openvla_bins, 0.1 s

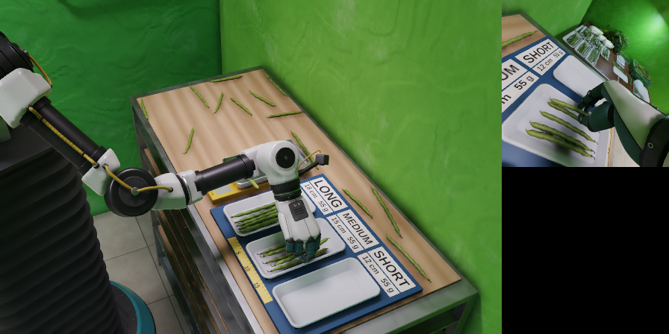R 116 186 1180, 0 76 65, 44 59 -68, 7, tips 14 35 124, 24 56 125, 6 58 125, -10 41 63, -21 40 57. Base. Camera 966, 0 -76 -65

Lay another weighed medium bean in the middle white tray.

127 127 131 128 130 129 0 128 128 128 128 128 128 128 128 128 128 128 128 128 128 128 128 128 128
